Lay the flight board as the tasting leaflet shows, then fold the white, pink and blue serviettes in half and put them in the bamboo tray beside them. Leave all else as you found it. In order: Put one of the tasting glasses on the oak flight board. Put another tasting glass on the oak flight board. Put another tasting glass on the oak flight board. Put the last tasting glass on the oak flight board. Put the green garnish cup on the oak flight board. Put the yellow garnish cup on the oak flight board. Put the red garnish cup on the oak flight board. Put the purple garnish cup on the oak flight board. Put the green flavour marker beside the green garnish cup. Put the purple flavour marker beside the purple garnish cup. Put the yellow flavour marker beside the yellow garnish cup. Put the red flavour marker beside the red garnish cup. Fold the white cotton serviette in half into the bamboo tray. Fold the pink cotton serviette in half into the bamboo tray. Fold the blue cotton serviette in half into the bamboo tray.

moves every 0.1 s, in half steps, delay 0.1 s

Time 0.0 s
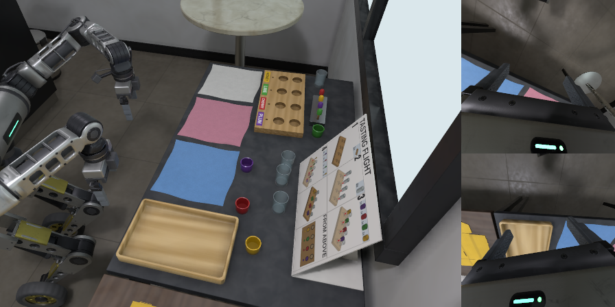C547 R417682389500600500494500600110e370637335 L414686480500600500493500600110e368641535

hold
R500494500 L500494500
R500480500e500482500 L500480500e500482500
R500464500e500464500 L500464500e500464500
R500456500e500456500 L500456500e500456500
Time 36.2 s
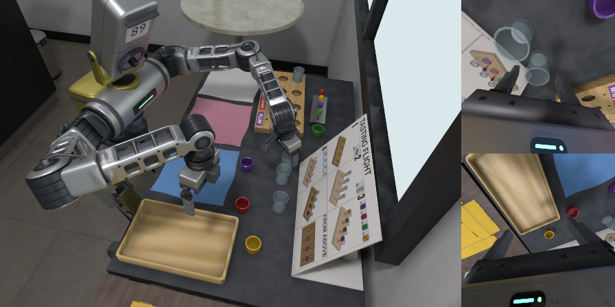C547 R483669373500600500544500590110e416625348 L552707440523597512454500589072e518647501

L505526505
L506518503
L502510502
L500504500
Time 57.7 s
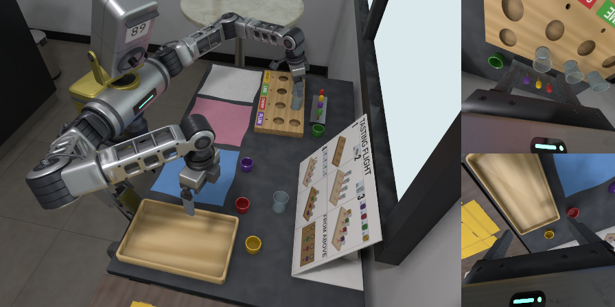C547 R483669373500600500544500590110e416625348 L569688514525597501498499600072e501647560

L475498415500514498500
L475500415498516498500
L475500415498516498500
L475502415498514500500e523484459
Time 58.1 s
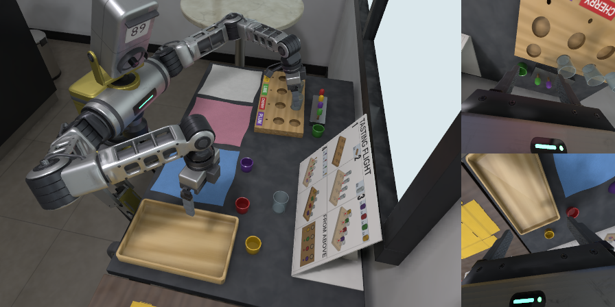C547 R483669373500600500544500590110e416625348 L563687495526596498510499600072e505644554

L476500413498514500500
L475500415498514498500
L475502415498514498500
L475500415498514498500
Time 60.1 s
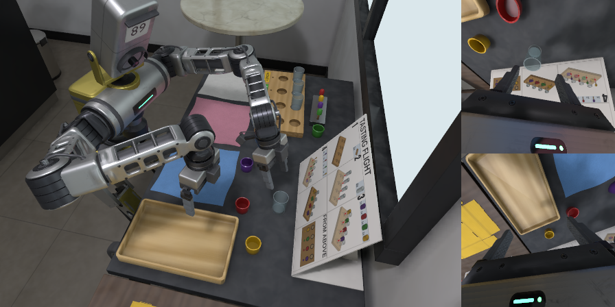C547 R483669373500600500544500590110e416625348 L536690401527594480560500580072e512640485

L511540484
L509528493
hold
L500504500
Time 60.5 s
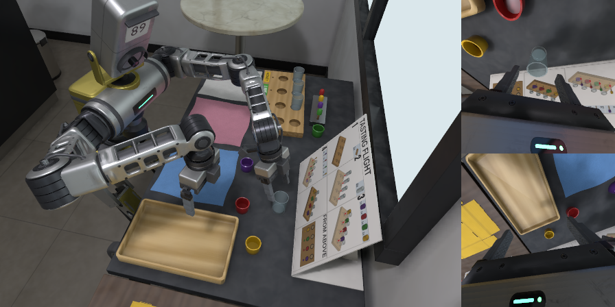C547 R483669373500600500544500590110e416625348 L538698397526594480561500579072e510645479

hold
hold
L502510498
L507522495
L510532491498500500500e497510491
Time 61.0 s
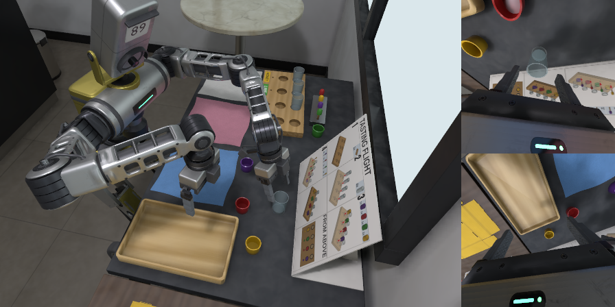C547 R483669373500600500544500590110e416625348 L538699397527594480561500579072e511646479

L510536491
L510536491
L510536491
L509532493500500498500
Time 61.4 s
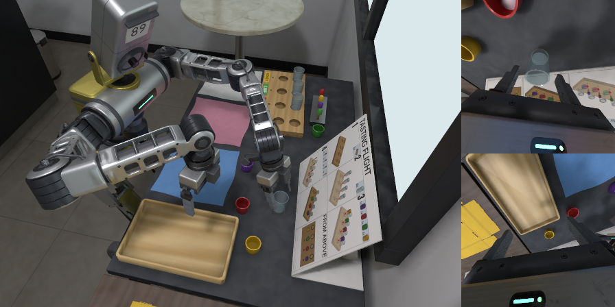C547 R483669373500600500544500590110e416625348 L540706395527594479561500579072e510649477

L507526495
L503514496
hold
hold
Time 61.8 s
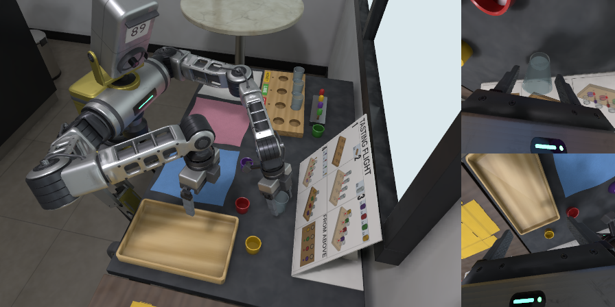C547 R483669373500600500544500590110e416625349 L542712394528594479561500579072e509653475

L500500500498500500496
hold
L502500500500500500496
hold
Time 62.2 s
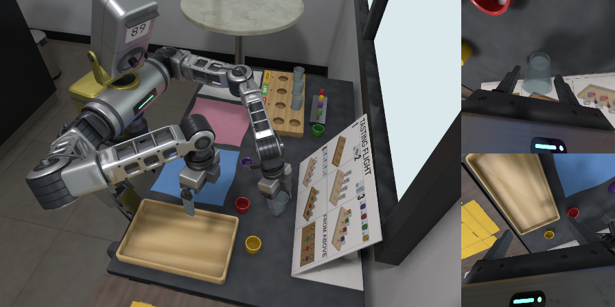C547 R483669373500600500544500590110e416625349 L542712394528594479561500579066e510653476

L498500500500500500496
hold
L500498500500500500496
hold
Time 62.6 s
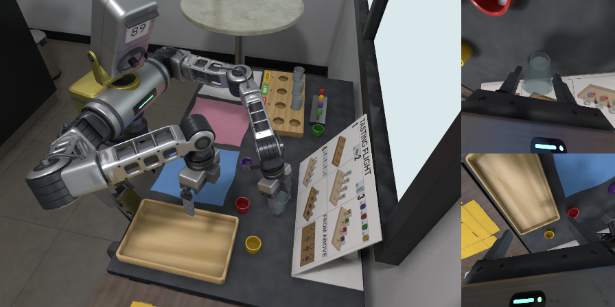C547 R483669373500600500544500590110e416625348 L542712394528594479561500579058e510653476

L500500500500500500496
hold
L500500500500500500496
hold
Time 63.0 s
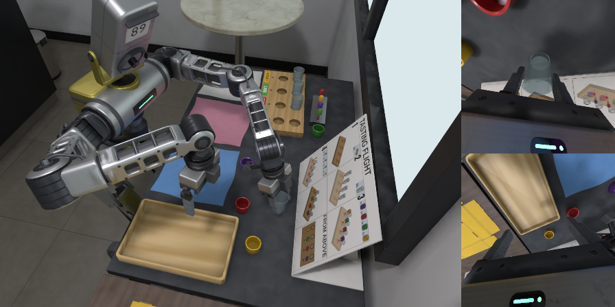C547 R483669373500600500544500590110e416625348 L542712394528594479561500579050e510653476

L500500500500500500496
hold
L500500500500500500496
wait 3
L500490500
L500480500
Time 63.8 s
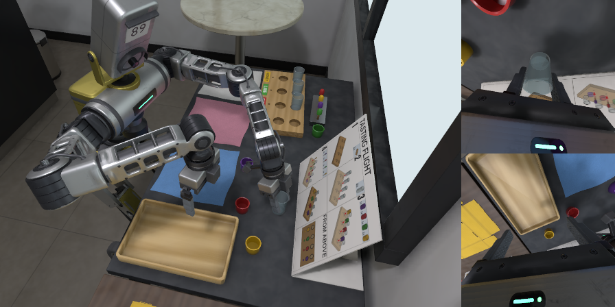C547 R483669373500600500544500590110e416625348 L542712394528594479561500579046e510653476

L502470500
L502462500
L500448500
L501440506
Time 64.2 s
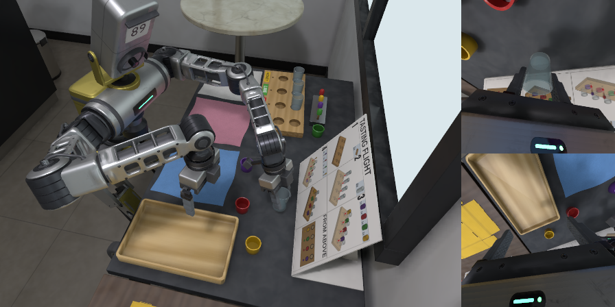C547 R483669373500600500544500590110e416625348 L542706394528594479561500579046e509650476

L508452528500496500500
L516468553500494500500e520472550
L519484568500492500500e524476563
L520494574502490502500e522484566
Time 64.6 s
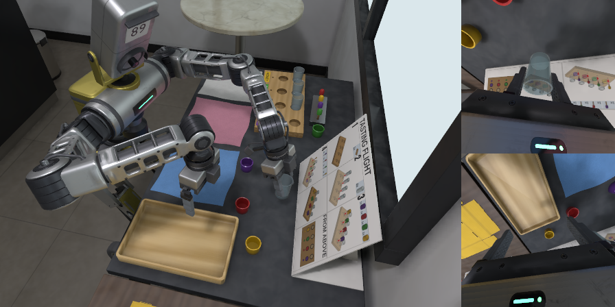C547 R483669373500600500544500590110e416625348 L544695402529594479558500581046e513643486

L520500574502490500500
L520500574500490500500
L520500574500490500500
L520500574502490500500
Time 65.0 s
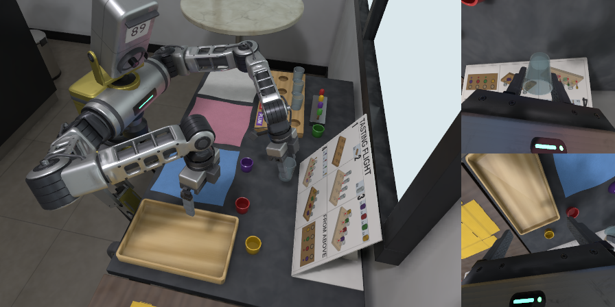C547 R483669373500600500544500590110e416625348 L548695417530594482553500585046e516642497

L520500574502490500500
L520498574500492500500
L520500576500492500500e500496565
L520500576500490500500e496494562
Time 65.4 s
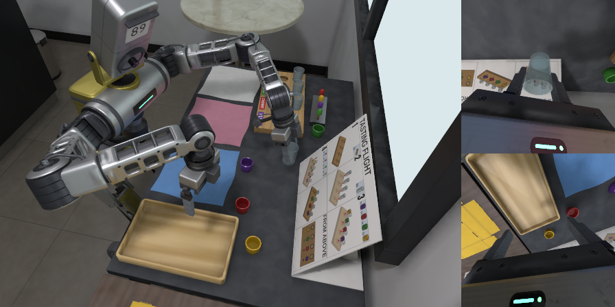C547 R483669373500600500544500590110e416625348 L553695433531594484547500588046e518642512

L520500574502490500500
L520500574502490500500
L520500574500490502500
L522498575500490500500
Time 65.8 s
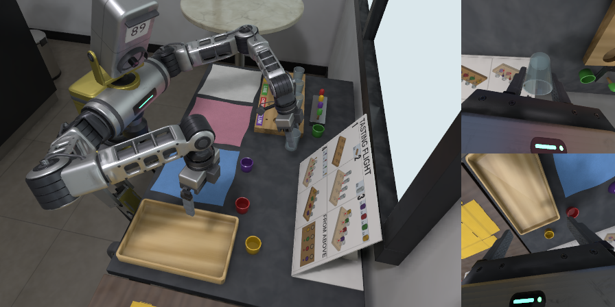C547 R483669373500600500544500590110e416625348 L557695450532594487540499592046e516642526

L520498574502490500500
L520500574502490500500e484502550
L520500574500490500500e482504550
L520500574500492500500e480506549
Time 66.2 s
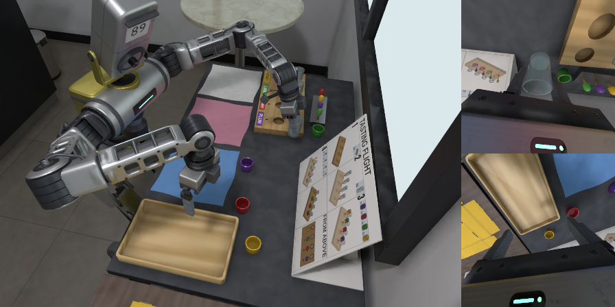C547 R483669373500600500544500590110e416625348 L562695467532594490533499595046e513644538

L520500574500492500500e478504547
L520500574500490500500e479508543
L519506570502490500500
L517512559502492500500
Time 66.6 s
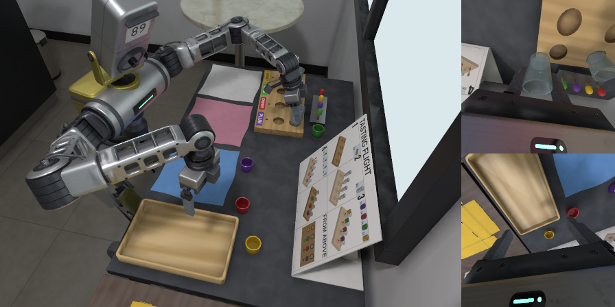C547 R483669373500600500544500590110e416625348 L566695484533594491526500597046e508645549

L510520536
L504526515500498500500
L499526504
L500522502
